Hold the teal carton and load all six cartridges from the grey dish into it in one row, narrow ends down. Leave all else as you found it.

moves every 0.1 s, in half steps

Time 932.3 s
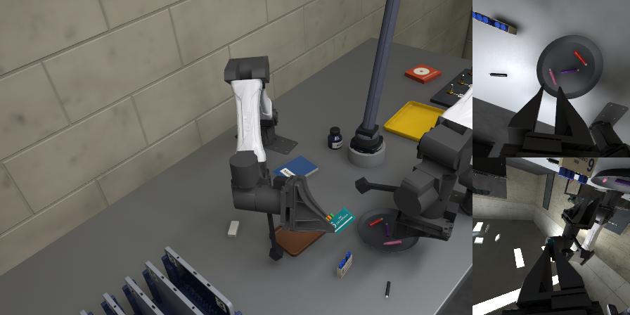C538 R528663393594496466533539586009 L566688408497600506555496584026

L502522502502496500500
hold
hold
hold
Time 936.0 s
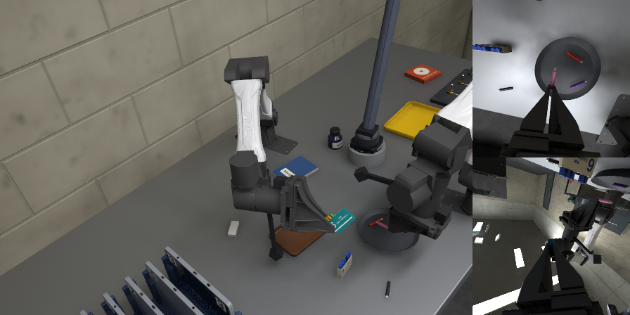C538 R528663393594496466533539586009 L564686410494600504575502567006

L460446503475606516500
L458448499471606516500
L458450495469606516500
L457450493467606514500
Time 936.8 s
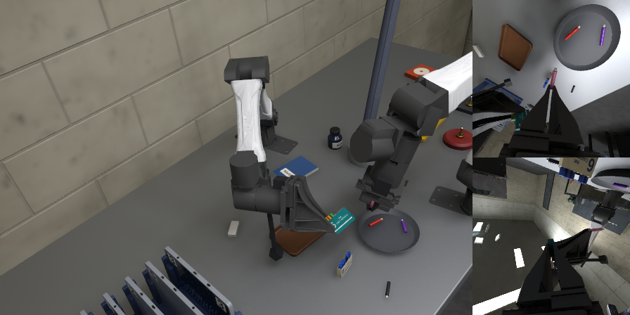C538 R528663393594496466533539586009 L550668409470595490579519442006

L445446482453602513500
L441442482451600511500
L435438482449598511500
L431436485447596512500
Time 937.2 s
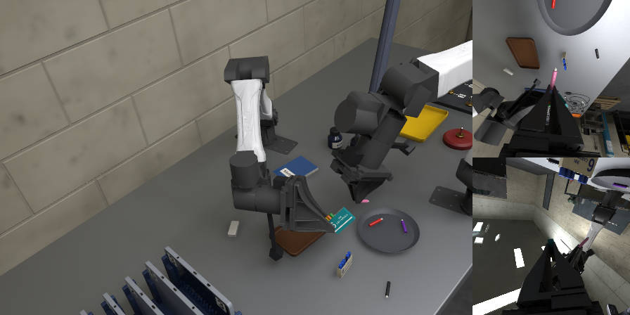C538 R528663393594496466533539586009 L543661406458590487537504407006

L429434489445592512500
L427434493447586512500
L428438497449576509500
L430448497454566509500
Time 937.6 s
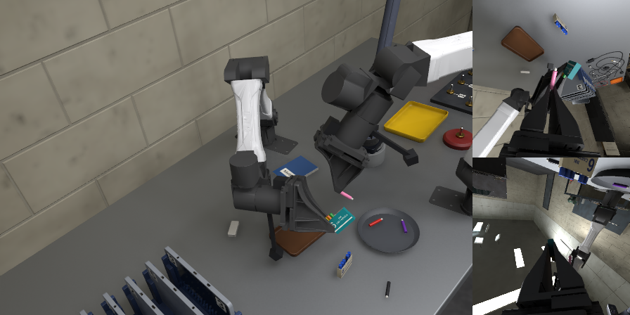C538 R528663393594496466533539586009 L532651405446583487486475404006

L439482494468548506500
L453514487480528503500
L475520486490514505500
L497516484494506506500
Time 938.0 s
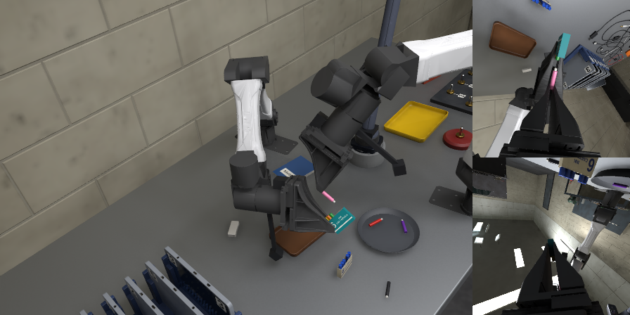C538 R528663393594496466533539586009 L523648403440579487463458417006

L509510487
L509504489
L504498494500502504500
hold
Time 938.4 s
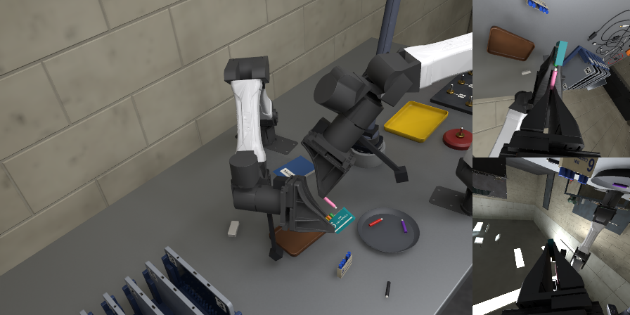C538 R528663393594496466533539586009 L524650402439578487463457418006

hold
hold
L507502491500500502500
L513506485
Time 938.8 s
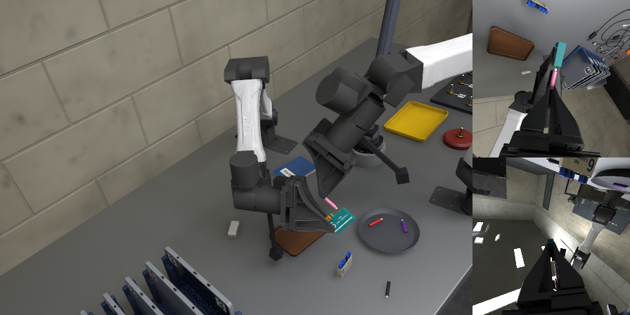C538 R528663393594496466533539586009 L525650401439578487463457418006

L517512483502500502500
L515514485
L509510489
hold
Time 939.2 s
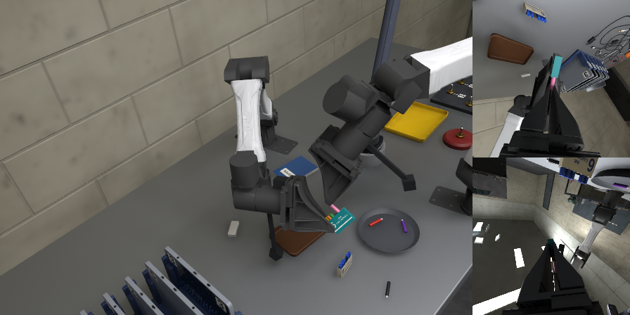C538 R528663393594496466533539586009 L527653399439578488463458417006

hold
hold
L508504493
L511512491498502504500
L511518489
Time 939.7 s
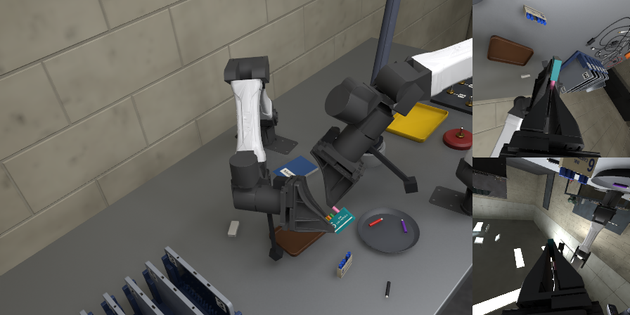C538 R528663393594496466533539586009 L528653398439578488463458417006

L505520490500502502500
L499514492
L500506496
hold
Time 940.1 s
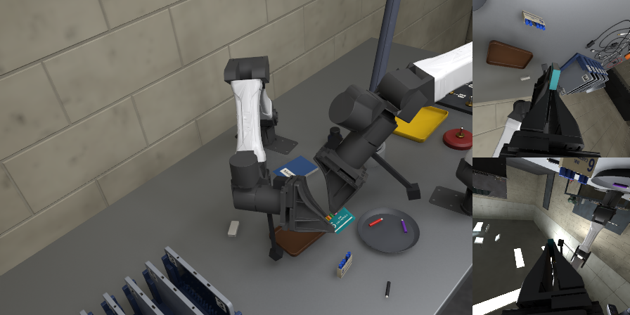C538 R528663393594496466533539586009 L529656397438578488463458417006

L500504500500500500500
hold
hold
L500502498500500500510
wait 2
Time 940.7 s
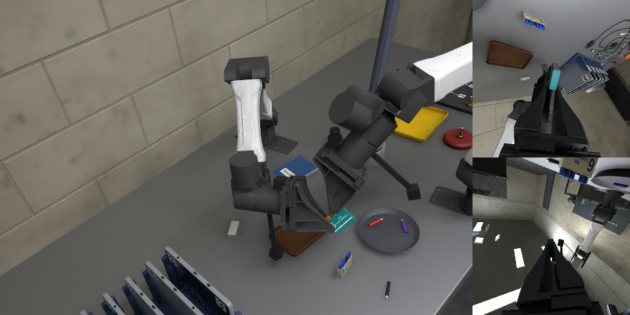C538 R528663393594496466533539586009 L528656397438578488463457418016

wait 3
L495486512
L494470526
L509454548502494500500
L530456564508488499500
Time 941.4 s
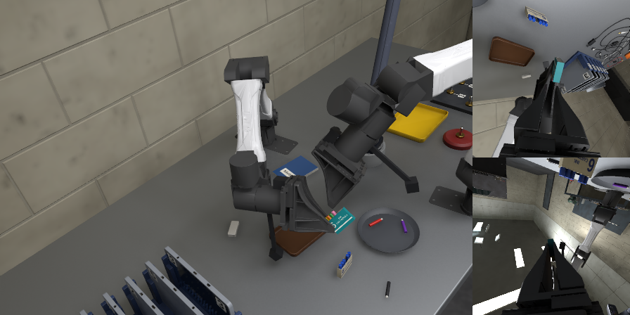C538 R528663393594496466533539586009 L528653400439578488463458417016

L559502570521468491500
L577554569535448480500
L586600564542430469500
L594626562546420461500
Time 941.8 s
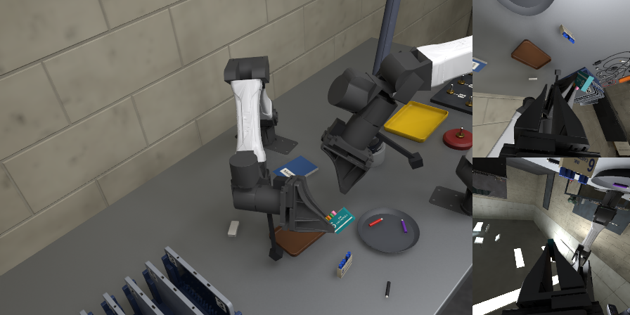C538 R528663393594496466533539586009 L537656411446583488478472407016

L596624560539416459500
L590618554532416462500
L575610543522430468500
L558600530515446477500
